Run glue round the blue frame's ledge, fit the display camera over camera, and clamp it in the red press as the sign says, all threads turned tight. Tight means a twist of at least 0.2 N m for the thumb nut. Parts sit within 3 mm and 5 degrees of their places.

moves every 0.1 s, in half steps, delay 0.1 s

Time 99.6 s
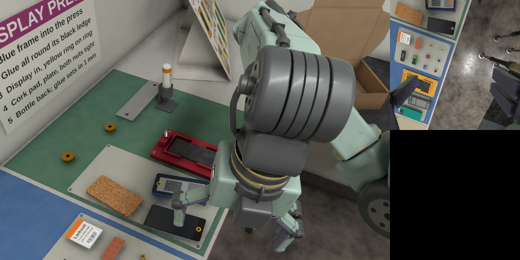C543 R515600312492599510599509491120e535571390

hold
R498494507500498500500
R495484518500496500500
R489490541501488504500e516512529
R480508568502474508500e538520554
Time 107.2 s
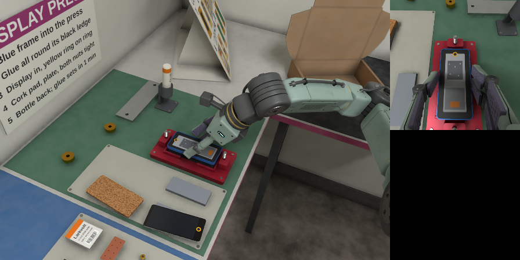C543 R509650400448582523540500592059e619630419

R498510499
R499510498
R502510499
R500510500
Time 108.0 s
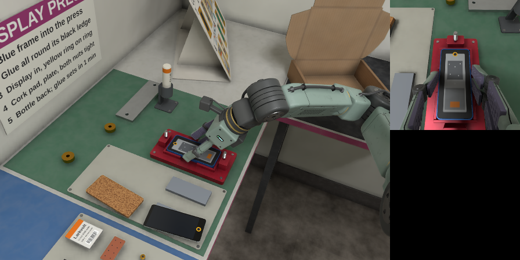C543 R508653400447582523540500592059e620633419

hold
R500500500
hold
hold
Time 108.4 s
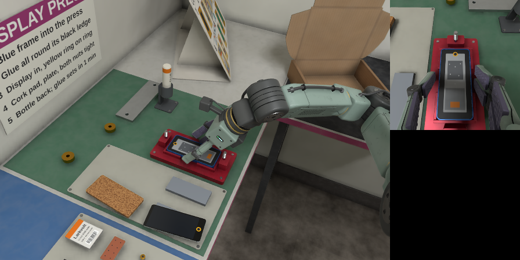C543 R508653400447581523540500592071e620633419

hold
R500482500
R499464504
R497446526500508500500
R491436550500516500475
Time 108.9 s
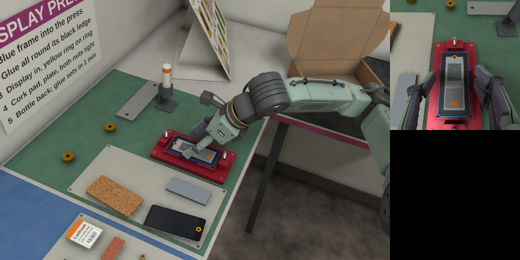C543 R508648401447582524541500591071e619630419

R487438572502522501500
R483442588503530503500
R480452591503532503500
R479460593505532505500
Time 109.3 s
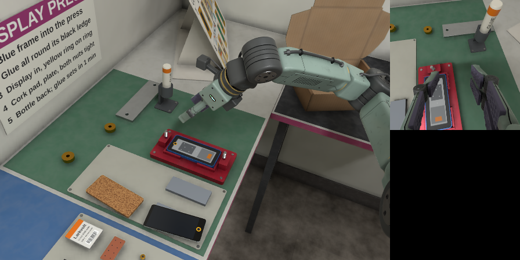C543 R505635417452581534558500582054e615621421

R474468593505528505500e478470504
R474480584504520505500
R478494560503512503500
R480502539
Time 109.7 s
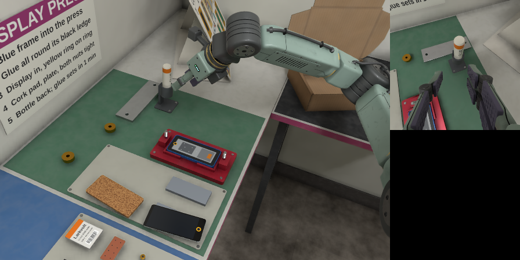C543 R500629436456579544571500570046e610615422

R487504518
hold
hold
hold
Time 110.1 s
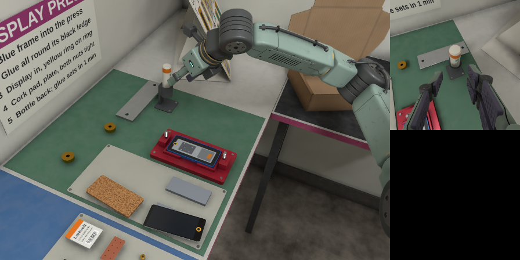C543 R498629440457578545572500569046e607615422

R493508510
R481514522502500501500
R473520529
R470522532
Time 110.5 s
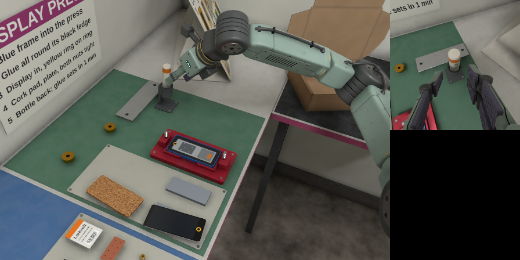C543 R495631443456577546572500569046e606616422

R469522530
R472520527
R479514521
R488510516
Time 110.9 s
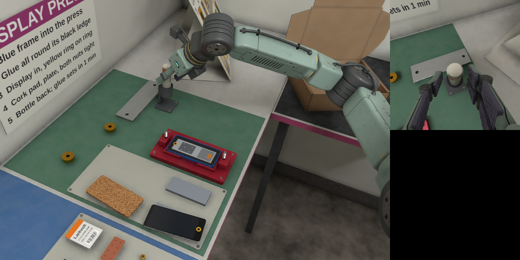C543 R489636449456577546572500569046e601618422

R494506508
hold
hold
R500498500500500500476
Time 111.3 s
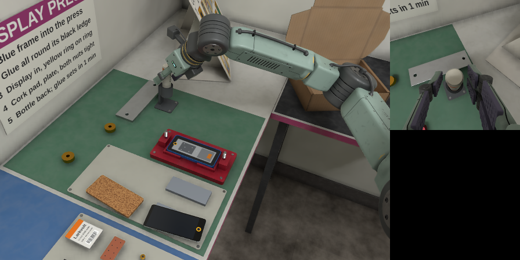C543 R487637451456577546572500569046e600619422

hold
hold
hold
hold
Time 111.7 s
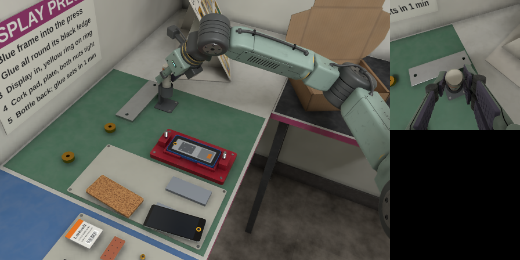C543 R487637451456577546572500569026e600619422

hold
R500500500500500500497
hold
hold
hold
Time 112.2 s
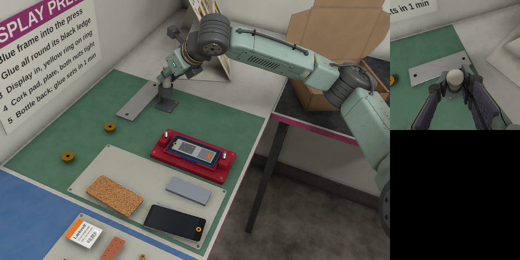C543 R487637451456577546572500569023e600619422

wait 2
R500482500
R500462500
R500436500
R501418496e491450498
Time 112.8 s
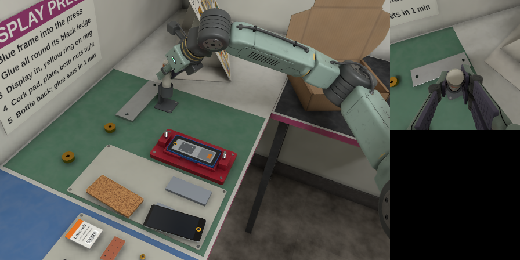C543 R487633451456577546572500569023e599617422

R506422471500502500500e495450497
R513442444500504500500e497462497
R519478422500506500500e506480498
R524508408500508500500
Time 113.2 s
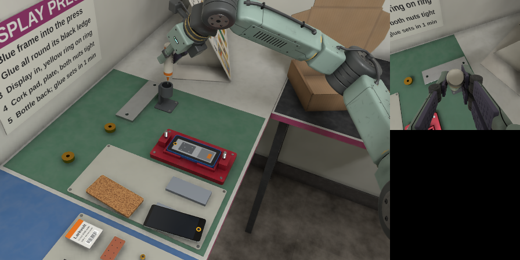C543 R489617444457577546573500568023e598607422

R524528404500508500500
R524538404498508501500
R521546415498508499500
R516550427499506498500
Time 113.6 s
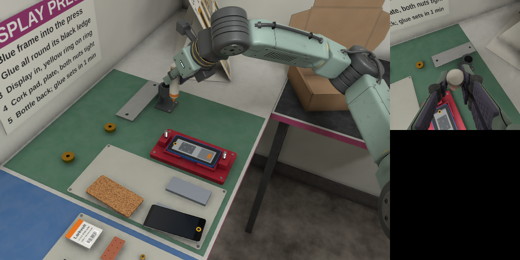C543 R494621424459577549577500564023e599608422

R512546449499504498500
R507534475
R504520491
hold
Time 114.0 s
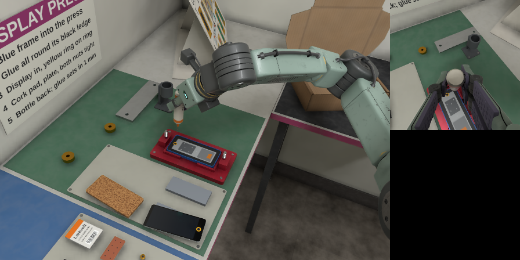C543 R497630412461577551579500561023e597611422

hold
hold
R498510499
R499518498
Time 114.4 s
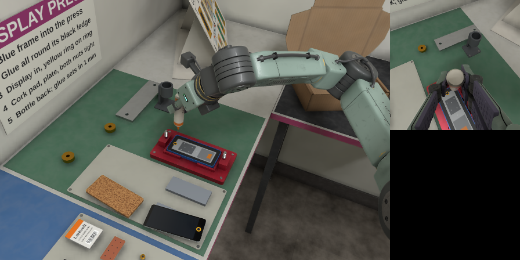C543 R497631412461577550579500561023e597611422

R505514496
R513504494e515500502
R522500490e519494501
R528498488e532480501
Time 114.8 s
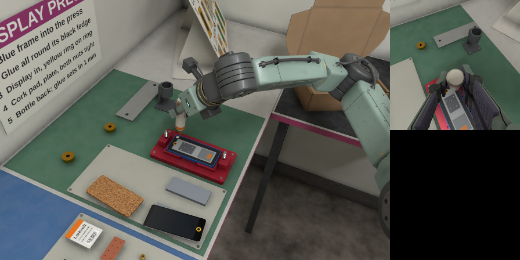C543 R499634411461577550579500561023e598612422

R534498486e539468499
R537500483498500501500e537480498
R537500483e533494499
R537500485e528494496
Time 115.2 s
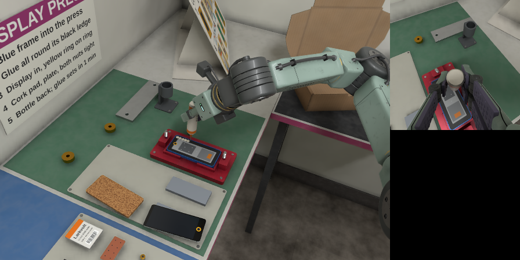C543 R506634408461577550579501561023e605608422

R537500485e534482495
R537500483e537468491
R537500483e535476492
R537500483
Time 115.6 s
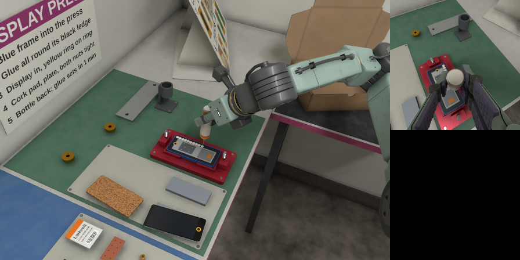C543 R515634404461577550579500561023e613604421

R534500486
R532500487
R524500489
R514500492
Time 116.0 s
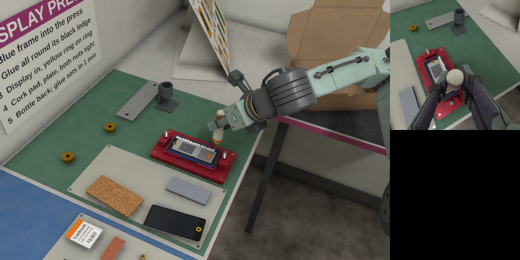C543 R522634401461577550579501561023e619604420

R505500490
R498500486
R491500482e484478501
R490500478e480466497
